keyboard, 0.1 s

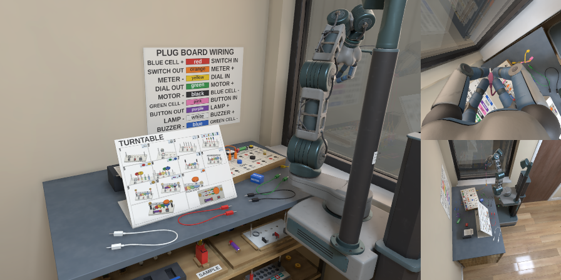R 513 153 1251, 0 83 56, -79 35 -51, 17, tips 0 -18 158, 18 0 157, 0 18 157, -18 0 157. Base. Camera 610, 1 33 94, 100 -2 0

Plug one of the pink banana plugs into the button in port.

> d4 r2 s2 i1 x15
